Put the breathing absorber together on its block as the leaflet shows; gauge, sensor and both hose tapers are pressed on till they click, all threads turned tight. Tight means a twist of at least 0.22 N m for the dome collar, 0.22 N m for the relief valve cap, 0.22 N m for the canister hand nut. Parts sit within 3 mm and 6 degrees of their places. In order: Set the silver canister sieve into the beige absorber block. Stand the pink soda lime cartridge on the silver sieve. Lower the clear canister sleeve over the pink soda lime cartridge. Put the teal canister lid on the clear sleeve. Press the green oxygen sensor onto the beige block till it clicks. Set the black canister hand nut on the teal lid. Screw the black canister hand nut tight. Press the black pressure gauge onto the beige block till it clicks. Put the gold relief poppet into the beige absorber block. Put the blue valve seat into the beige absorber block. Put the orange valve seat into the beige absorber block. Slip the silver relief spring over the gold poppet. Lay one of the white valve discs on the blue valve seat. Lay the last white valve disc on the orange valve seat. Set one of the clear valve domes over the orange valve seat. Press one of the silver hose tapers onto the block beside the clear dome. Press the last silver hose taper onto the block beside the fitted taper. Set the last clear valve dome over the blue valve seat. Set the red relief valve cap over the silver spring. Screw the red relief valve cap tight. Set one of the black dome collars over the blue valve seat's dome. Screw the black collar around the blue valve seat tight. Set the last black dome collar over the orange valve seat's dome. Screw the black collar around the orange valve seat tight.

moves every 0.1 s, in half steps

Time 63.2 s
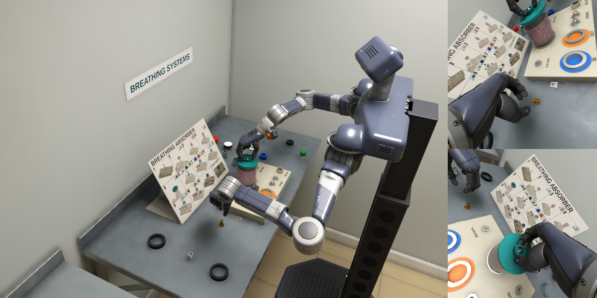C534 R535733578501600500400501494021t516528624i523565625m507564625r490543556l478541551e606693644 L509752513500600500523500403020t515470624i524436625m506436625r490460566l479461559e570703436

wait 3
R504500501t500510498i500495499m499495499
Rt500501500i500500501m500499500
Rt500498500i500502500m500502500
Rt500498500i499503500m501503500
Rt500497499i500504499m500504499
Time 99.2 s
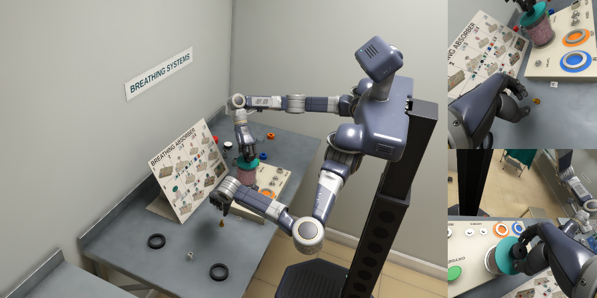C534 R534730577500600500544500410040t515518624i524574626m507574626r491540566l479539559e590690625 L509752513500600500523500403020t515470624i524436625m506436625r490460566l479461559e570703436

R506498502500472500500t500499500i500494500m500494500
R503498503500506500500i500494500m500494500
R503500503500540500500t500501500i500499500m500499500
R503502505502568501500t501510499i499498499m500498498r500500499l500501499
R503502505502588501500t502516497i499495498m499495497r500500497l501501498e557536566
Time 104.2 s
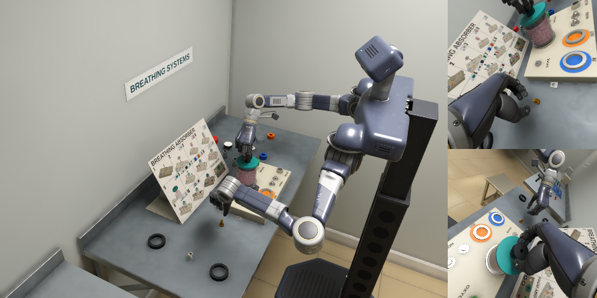C534 R535730577500600501467501406035t514520624i524570625m506571625r490540564l479540558e606694643 L509752513500600500523500403020t515470624i524436625m506436625r490460566l479461559e570703436

R504498499498592501500t503517497i498490498m500490497r500500497e532514521
R504498499500590500500i498490498l500500498e516528502
R504498499500592500500r500500497l500500498
R504498499500594500500l500500498
R504500499500596500500r500500497l500501498
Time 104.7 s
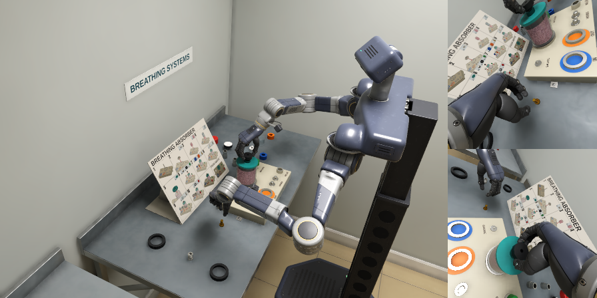C534 R534730577500600500404500473034t514521624i524570626m506571626r491540560l479540554e609698644 L509752513500600500523500403020t515470624i524436625m506436625r490460566l479461559e570703436

R504500499500598500500
R504500499502598501500t503513497i499492498m500492497l500500499e439496441
R504498499502590501500t501505499i500497499m500497499r500500501
R504498499502576499500t500499500i500501500m500501500l500499501
R504498499501546498500t500498500i500502500m500502500
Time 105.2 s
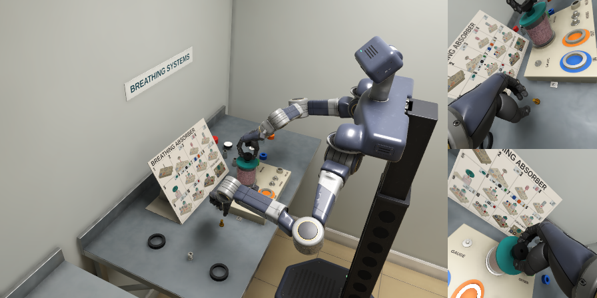C534 R534730578499600500412500548036t513520624i524570626m506571626r491540559l479541553e596698630 L509752513500600500523500403020t515470624i524436625m506436625r490460566l479461559e570704436

Rt501497500i499503500m500503500
Rt501496500i500504500m500503500
R504500501i500506500m500505500r500500502l500500502
R502500501502502501500t501498500l500499504
Rm500502500
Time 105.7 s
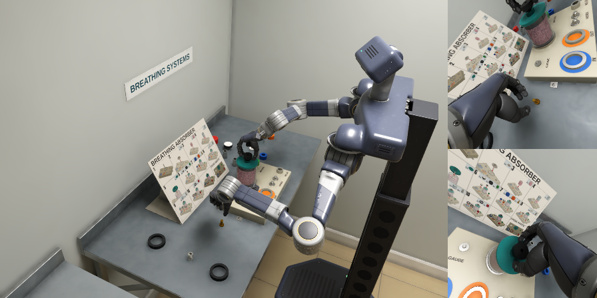C534 R535730577500600500420500560047t514516624i524577626m506578626r491540561l478540556e594698627 L509752513500600500523500403020t515470624i524436625m506436625r490460566l479461559e570703436

R502500501500486500500m500500499r500500502l501500503e507492514
R504498501500458500500
R505496503500432500500r500500502l500500502
R506498502498412499500r499500502l500500501e554500562
R504500501498402499500
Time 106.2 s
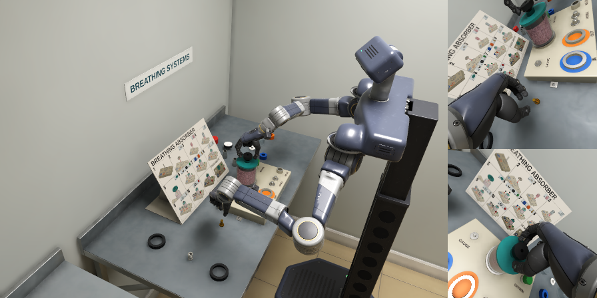C534 R535730577500600500404500527048t515515624i524578626m506578625r491540563l479539559e602698638 L509752513500600500523500403020t515470624i524436625m506436625r490460566l479461559e570703436

R502498501499400502500r500500502
R502498501499402502500r500500502
R502498501498406499500e521484524
R501496502498408499500
R501496502498408501500
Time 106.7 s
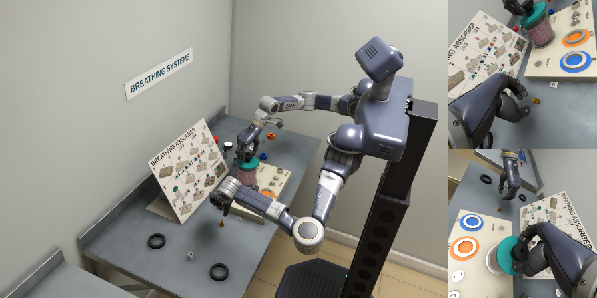C534 R535730577501600501420501440048t515515624i524578626m506578625r490540566l479539559e610696645 L509752513500600500523500403020t515470624i524436625m506436625r490460566l479461559e570704436

R502498501498408501500
R502500501499404502500e455488466
R502498501499400502500
R502498501500400500500
R502500499500402500500t500504500i500495500m500496500e430454434
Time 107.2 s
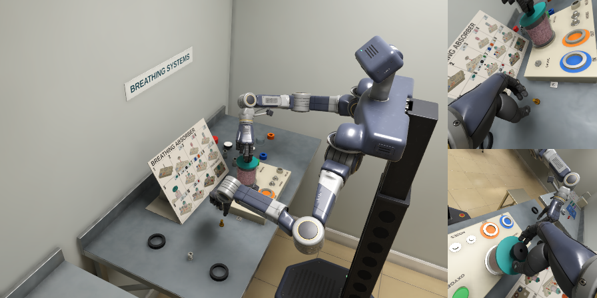C534 R535730577500600500506500400048t515515624i524578626m506578625r490540566l479539559e598693635 L509752513500600500523500403020t515470624i524436625m506436625r490460566l479461559e570703436

R502498501499412502500t500505500i500494500
R501496502499428502500t500505500i500494500m500496500
R504498501500458500500t500504500i500494500m500496500
R504500501502490501500t500499500i500494500m500496500
R503500503502528501500i499499500m500496501
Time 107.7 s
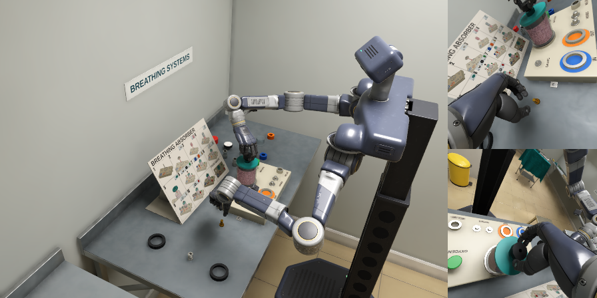C534 R534730577500600500554499416038t515519625i524571626m506572625r490540566l479539559e588686623 L509752513500600500523500403020t515470624i524436625m506436625r490460566l479461559e570703436

R503500503502558501500m500496500e536520551
R503502503500582500500t500501500i499497499m500500499
R503502503499596502500t501508499i500493499m500497499r500500499e564530572
R501498502499600502500t501514498i499490498m500494498r500500497l500500497
R502498501499602502500t501518496i499489497m500491497l501500497
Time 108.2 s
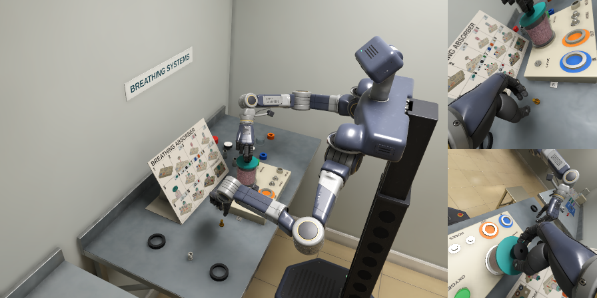C534 R535730577500600501484501401036t515519624i524570626m506571625r490540565l479539559e602692640 L509752513500600500523500403020t515470624i524436625m506436625r490460566l479461559e570704436

R502498501498598501500i498489497r500500497e552504545
R504498501498594501500t502518496i498489497m499491497r500500497l501501498e540502531
R504498501500592500500l501500498e523524508
R504498501500592500500t503517497r500500497l500500498
R504498501500594500500r500500497l500500498
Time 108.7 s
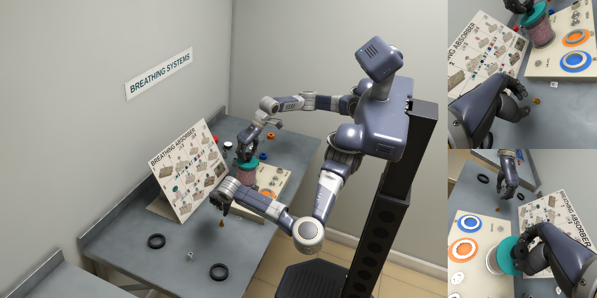C534 R534730577501600500418501443034t514520624i524569625m506570625r490540561l479540555e610696646 L509752513500600500523500403020t515470624i524436625m506436625r490460566l479461559e570703436

R504498499500594500500
R504498499500596500500i499488498r500501498l500501498
R504498499500600500500
R504498499502594501500t502509499i499494499m500495499
R504498499502582501500t500499500i499500499m500499500r500499501l500499501e444494436
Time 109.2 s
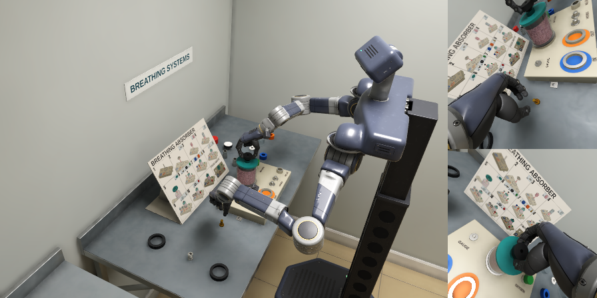C534 R534730578500600499407500536035t514520624i524569626m506570625r490541558l479541552e599697635 L509752513500600500523500403020t515470624i524436625m506436625r490460566l479461559e570703436

R504498499502560501500t500499500i499502499m500501500
Rt500497500i500503500m500503500
R506500500501508498500t501497500i500504500m500503500
Rt501496500i500507500m500505500r500500502l501500502
Rt501498500i500505500r500500504l501500504
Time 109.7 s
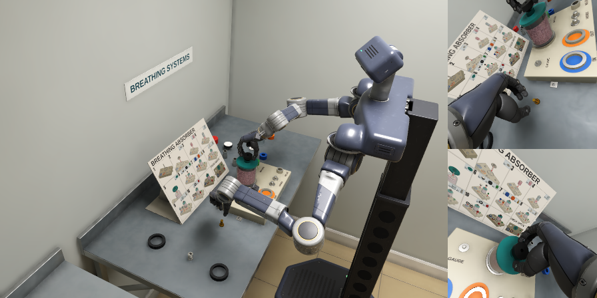C534 R535730577500600500420500560044t514516624i524575626m506575626r490539559l478540554e594696628 L509752513500600500523500403020t515470624i524436625m506436625r490460566l479461559e570703436

Rt501500500r500500503
R502498501500484500500r500500502l500500504
R502498501500456500500m501500500r500500502l500500502
R504500501500430500500l500500502e544500555
R505500503500412500500r500500502
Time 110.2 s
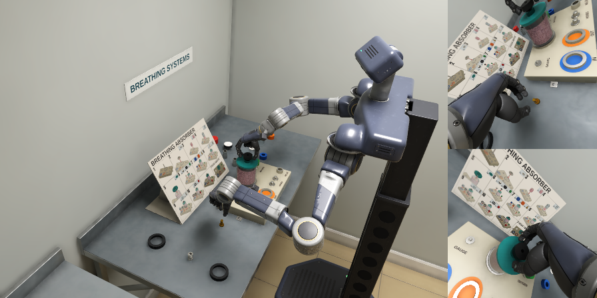C534 R534730577500600500409500541047t515516624i524578626m506578626r490539564l479539559e599696635 L509752513500600500523500403020t515470624i524436625m506436625r490460566l479461559e570703436

R503498503500404500500
R504498501498402499500r500501501e552502547
R502496499498404501500r500501501e538490537
R500496500498406501500e523484524
R501498502498408501500
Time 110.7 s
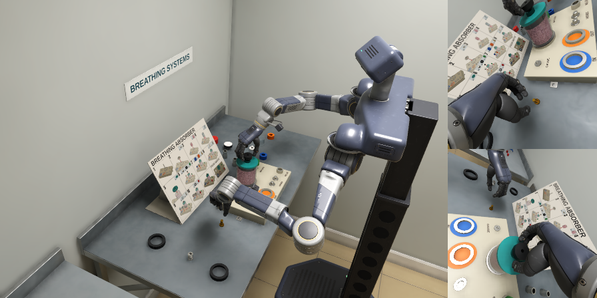C534 R535730577501600501411501455047t515516624i524578626m507578626r491540565l479540559e610695646 L509752513500600500523500403020t515470624i524436625m506436625r490460566l479461559e570703436

R501496502498408501500
R501498502499408502500
R502498501499404502500
R502498501500400500500e440480451
R502498501500400500500
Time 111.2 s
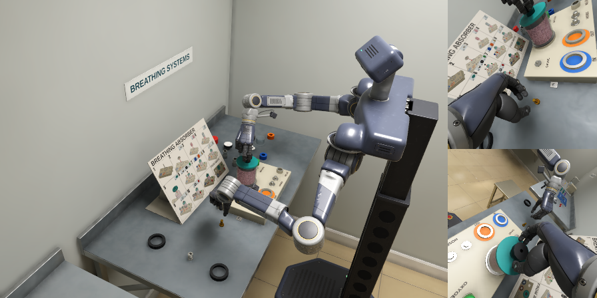C534 R535730577501600500487500401047t515516624i524578626m507578626r490540566l479540559e601693639 L509752513500600500523500403020t515470624i524436625m506436625r490460566l479461559e570703436

R502498501499402502500t500504500i500495500m500495500e430458434
R502500499499412502500t500505500
R502498501500428500500t500505500i500494500m500494500
R504498501500458500500t500499500i500494500m500494500
R504498501500490500500t500499500i500494500m500494500
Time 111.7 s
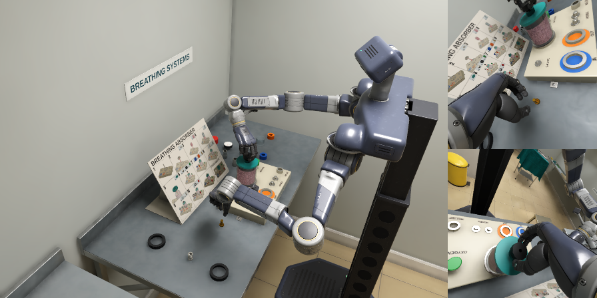C534 R534730577501600499554499416038t515518625i524572626m507571626r490540566l479540559e588686623 L509752513500600500523500403020t515470624i524436625m506436625r490460566l479461559e570703436

R505500503502526501500i500499500m500497500e518502527
R503502505502558501500t500509499i499497499m500498499
R503502505500582500500t501516497i499495498m499496497r500500497l500500498
R503500505500596500500t502520496i499492498m499492497
R503500503499602502500l501500497e565522567
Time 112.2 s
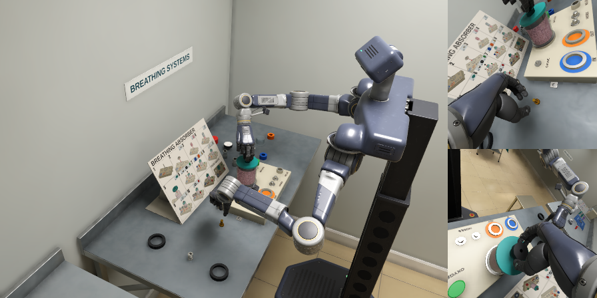C534 R535730577501600500502500400035t514520624i524570625m506571625r491540564l479540558e598691636 L509752513500600500523500403020t515470624i524436625m506436625r490460566l479461559e570703436

R502498501499602502500i499490498m500490497r500500497
R504498499499596502500l501501498
R504500499500590500500t503517497r500500497l500500498
R504500499500588500500e521508514
R504500499500590500500t504517497r499500497l500500498e507546487
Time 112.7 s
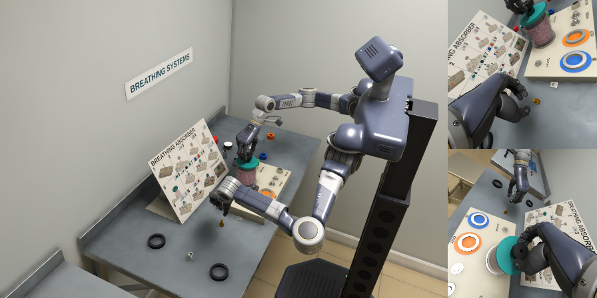C534 R534730577501600500424501435034t513520624i524570625m506570625r491540560l479540555e610693647 L509752513500600500523500403020t515470624i524436625m506436625r490460566l479461559e570703436

R504500499500594500500e492550473
R504500499500598500500
R505500497502600501500t505517496i498491498r500501498l500501498
R505500497502600501500e442498446
R505500497502594501500t503509499i499495499m500495499r500501500l500500499
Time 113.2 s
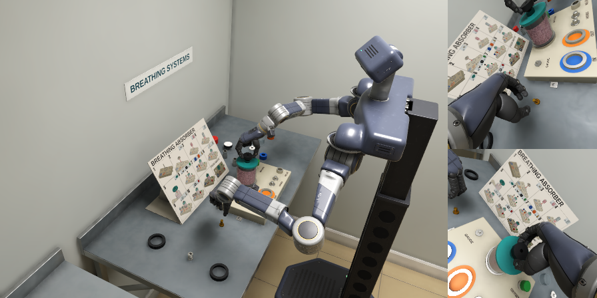C534 R534730578500600499402500520034t514521624i524570625m506570625r490541557l478541552e602699637 L509752513500600500523500403020t515470624i524436625m506436625r490460566l479461559e570703436

R505498497502584501500t499500500i501500500m500499500r500499501l500499501
R505498497500560500500t499498500i501501500m500501500e461496451
Rt500497500i500502500m500502500
R504500499502506499500t501496500i500503500m500503499
Rt501496500i500506500m500505499r500500502l501500502
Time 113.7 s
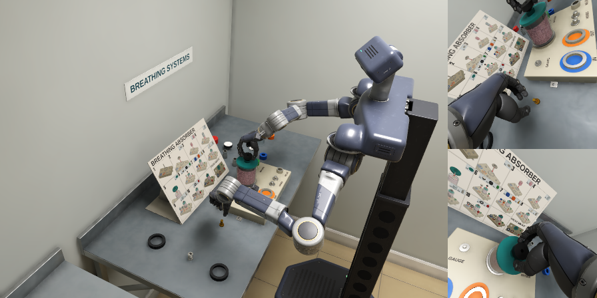C534 R534730577500600500420500559041t513517624i525573626m506574626r490540558l478540553e594699628 L509752513500600500523500403020t515470624i524436625m506436625r490460566l479461559e570703436

Rt501498500i499505500m500505499l500500503
Rr500501504
R501500502500484500500t501500500m500501500r500500504l500500502
R501498502500456500500r500499503
R504498501500430500500r500500502l501500502e544502555
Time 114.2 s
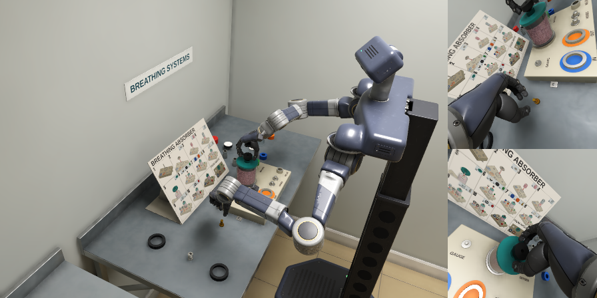C534 R534730577500600500415500552048t514515624i524578626m506579625r490540563l478540556e597699631 L509752513500600500523500403020t515470624i524436625m506436625r490460566l479461559e570703436

R506498502500412500500m500499500r500500502
R504498501498402499500l500500502e557500558
R504498501498398499500r500500502
R502498501498402501500l500500501
R502498501498406501500r500501501e521484524
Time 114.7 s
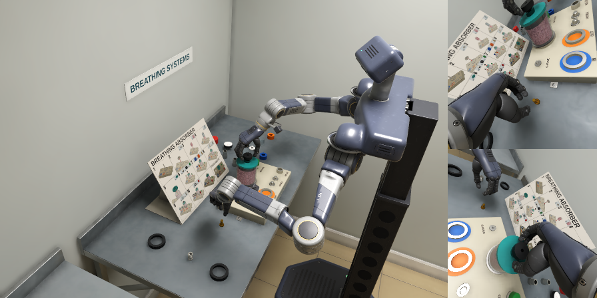C534 R535730577501600501405501470047t515515624i524578626m506578625r490540565l478540558e610699644 L509752513500600500523500403020t515470624i524436625m506436625r490460566l479461559e570703436

R501498502498408501500
R501496502499406502500l501499501
R502498501500404500500
R500498500500402500500
R502498501498400499500e440476451
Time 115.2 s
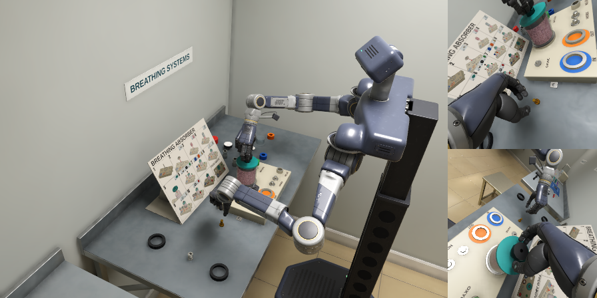C534 R535730577501600501472501404047t515515624i524578626m506578625r490540566l479539560e604696640 L509752513500600500523500403020t515470624i524436625m506436625r490460566l479461559e570703436

R502498501499398502500
R502498501499402502500t500505500i500495500m500496500e432452435
R502498501500414500500
R501498502500434500500t500505500i500494500m500496500
R504500501500464500500t500504500i500494500m500496500
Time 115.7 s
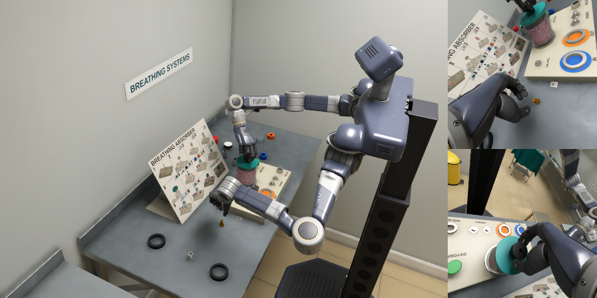C534 R534730577501600500547500412040t515519624i524573626m506574625r490540566l479539560e588686624 L509752513500600500523500403020t515470624i524436625m506436625r490460566l479461559e570703436

R504500501499498502500t500499500i500497500m500496500
R505500503501534502500i500500499m500496501
R505500503502564501500m500496501e539522556
R503500503500586500500t501503500i500497500m500499500
R501500502500596500500t501510499i500494500m500496498r500500498l500500499e565530568
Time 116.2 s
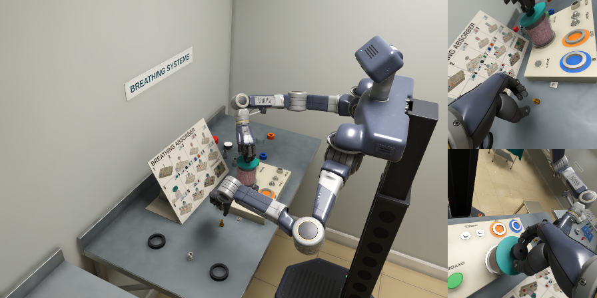C534 R535730577500600501526501403039t515518624i524572625m506571626r490540566l479539560e595690633 L509752513500600500523500403020t515470624i524436625m506436625r490460566l479461559e570703436

R501500502499600502500t501516497i499491499m500493497r500500497l500500497
R502500501498600501500t501518496i499490497m499491496e561514553
R504498501498598501500t502518496i498489497m499490497r500500497l501500497
R504498499500594500500t502515497i499490498m500492498r500500497l501501497e535508526
R504498499500592500500t502516497m500491497e518530503
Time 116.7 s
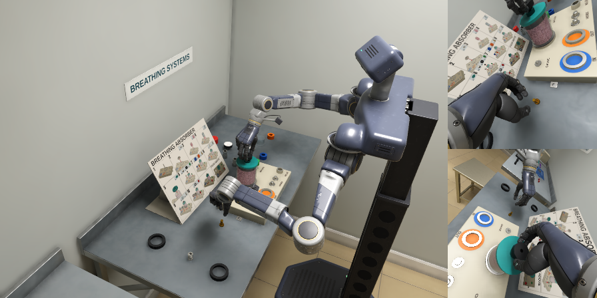C534 R535730577500600501432501426035t514521624i524570625m506571625r490540562l479539556e609694646 L509752513500600500523500403020t515470624i524436625m506436625r490460566l479461559e570703436

R504498499500592500500t503517497i499489498m500490497r500500497l500500498
R504498499500594500500l500500498
R504500499500594500500r499500497l500500498
R504500499500596500500
R504500499502600501500t503516497i498490498m500491497
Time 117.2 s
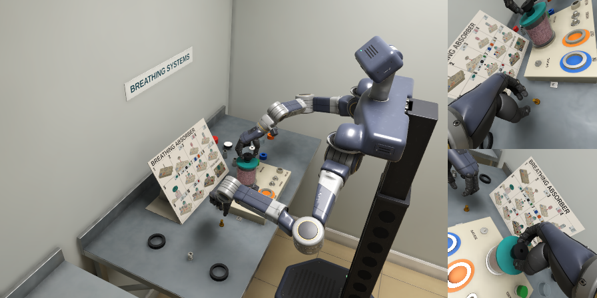C534 R534730578500600499400500505035t514521624i525570626m506571626r490540558l479540553e605698640 L509752513500600500523500403020t515470624i524436625m506436625r490460566l479461559e570703436

R504500499502594501500t501507499i499496499m500496499r500501500e440496437
R504498499502580501500t500499500i500501500m500501500r501500501l500500501
R504498499502552499500t500498500i500502500m500502500
R504500499501522498500t501497500i500503500m500503500
Rt501496500i500503500m500503500
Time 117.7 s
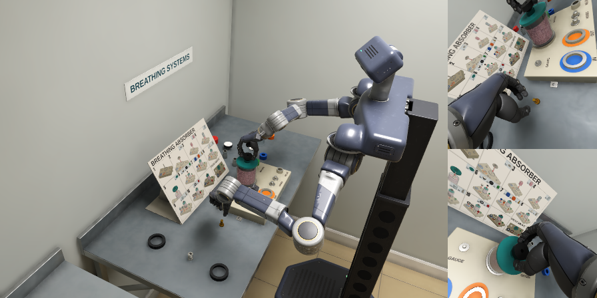C534 R534730577500600500419500559040t513518624i525573626m506574626r491540559l479540553e594698628 L509752513500600500523500403020t515470624i524436625m506436625r490460566l479461559e570703436

Ri500506500m500505500r500500502l500500502
Rt501498500l500500503
Rm500502499r499501504l500500503
R502498501500492500500t501500500i499501499r499500504l500500503
R502498501500466500500r499500504
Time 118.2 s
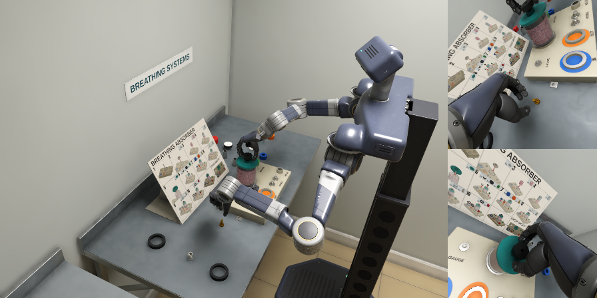C534 R535730577500600500419500559048t514515624i525578626m506578625r490540562l478540556e595698629 L509752513500600500523500403020t515470624i524436625m506436625r490460566l479461559e570703436

R504500501500436500500r500500502l500500502e537496549
R506500502500416500500r500500502
R504498501500406500500
R504498501498402499500l501500501e553498551
R502498501498402501500
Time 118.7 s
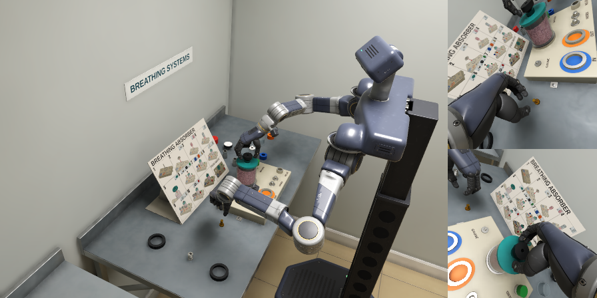C534 R535730577501600501401501485048t515515624i524578625m506578625r490540566l478540559e607697642 L509752513500600500523500403020t515470624i524436625m506436625r490460566l479461559e570703436

R501498502498406501500l501499501e526484527
R501498502498408501500
R501498502498410501500
R502498501499410502500
R502498501500406500500
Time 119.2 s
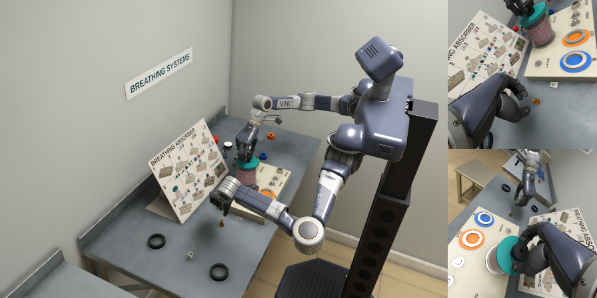C534 R535730577500600500447500415048t515515624i524578625m506578625r490540566l479539560e608696644 L509752513500600500523500403020t515470624i524436625m506436625r490460566l479461559e570703436

R502498501500400500500e443480456
R502498501499398502500
R502498499499400502500t500502500i500499500m500499500e432460437
R502498499500408500500t500505500i500496500m500495500
R501498502500422500500
